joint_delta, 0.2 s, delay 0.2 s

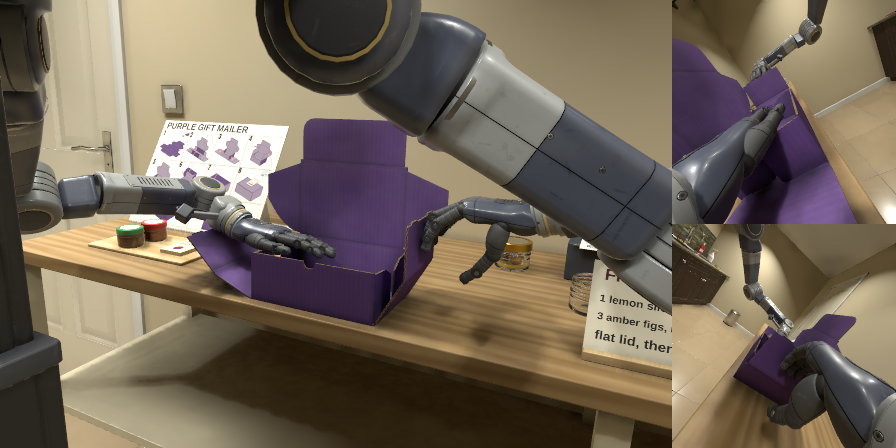R joints 63 60 -83 68 130 -85 -94, 460 -204 103, 0 56 -83, 0 83 56, 55, tips 15 12 124, 21 82 125, 4 82 125, -13 83 122, -28 84 110. L joints 49 47 -81 67 113 -73 -83, 455 85 14, -12 -46 -88, -8 89 -46, 30, tips 57 -103 73, 27 -143 96, 4 -153 102, -17 -145 97, -40 -123 84. Torso joints 634. Base. Camera -258 -387 329, 86 45 -23, 46 -89 2

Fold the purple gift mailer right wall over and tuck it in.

R474464503536484550524501t500500500i500500500m500500500r500500500l500500500 L498484499480500498473499t498499500i500500501m500500500r500501500l501502503 T499 B500500500
